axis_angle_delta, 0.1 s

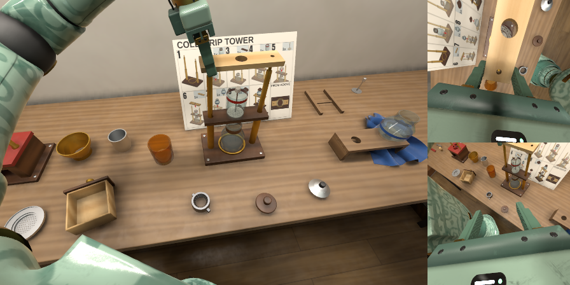R 360 -186 1230, 19 71 -68, 96 -26 -1, 69. L 523 174 1115, 11 -22 -97, -87 -49 1, 51. Base. Camera 153 26 1329, 59 22 -78, 35 -94 0

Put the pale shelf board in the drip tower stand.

right position: 0.0 0.0 0.0; rotation: -0.73 0.00 -0.68 0.1
left position: 0.0 0.0 -0.9; rotation: -0.89 -0.37 -0.28 0.1; gripper: 4.1
base: 0.0 0.0 0.0
